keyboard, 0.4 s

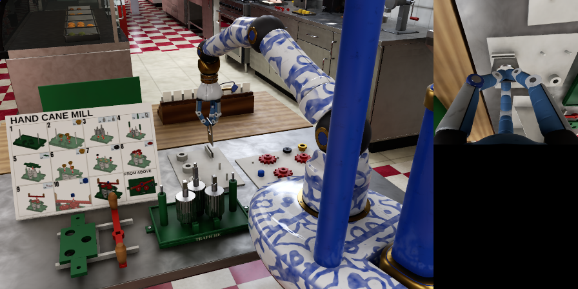R -29 547 1287, 0 100 1, -25 1 -97, 0, tips 0 -6 146, 5 2 146, -9 6 147. Base. Camera 689, -1 44 90, 100 1 0

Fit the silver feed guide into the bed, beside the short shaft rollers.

> d27 r36 s94 e19 z31
